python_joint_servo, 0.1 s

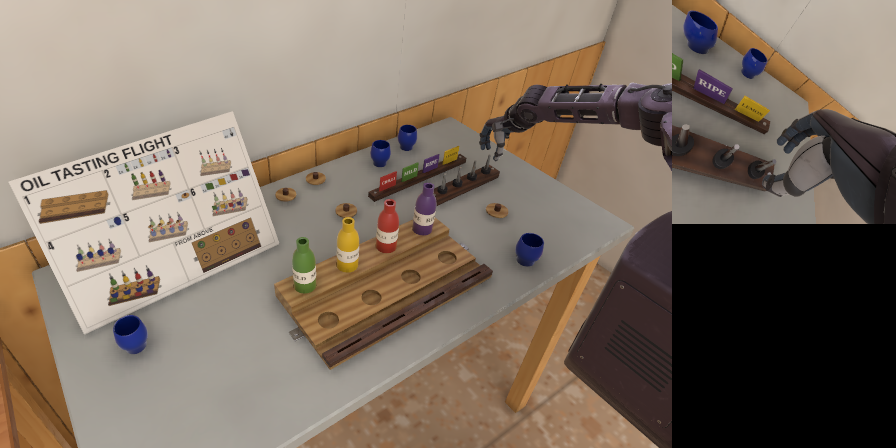R joints 95 49 -120 62 80 -38 43, 636 -387 84, 0 -1 -100, 95 -30 0, 38, tips 13 14 105, 20 66 106, 5 63 105, -8 34 56, -18 33 50. Torso joints 671. Base. Camera -26 515 766, 63 -41 -66, -55 -83 0
arm.servo_j([1.666, 0.857, -2.093, 1.084, 1.390, -0.669, 0.747])
arm.gripper.move(0.038)
arm.move_thumb(0.013, 0.014, 0.105)
arm.move_index(0.020, 0.066, 0.106)
arm.move_middle(0.005, 0.063, 0.105)
arm.move_ring(-0.008, 0.034, 0.056)
arm.move_little(-0.018, 0.033, 0.050)
torso.move(0.671)
base.move(0.000, 0.000, 0.000)

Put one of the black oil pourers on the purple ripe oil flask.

arm.servo_j([1.604, 0.839, -2.086, 1.049, 1.375, -0.623, 0.761])
arm.gripper.move(0.031)
arm.move_thumb(0.013, 0.018, 0.104)
arm.move_index(0.020, 0.061, 0.106)
arm.move_middle(0.005, 0.060, 0.105)
arm.move_ring(-0.008, 0.033, 0.056)
arm.move_little(-0.018, 0.033, 0.051)
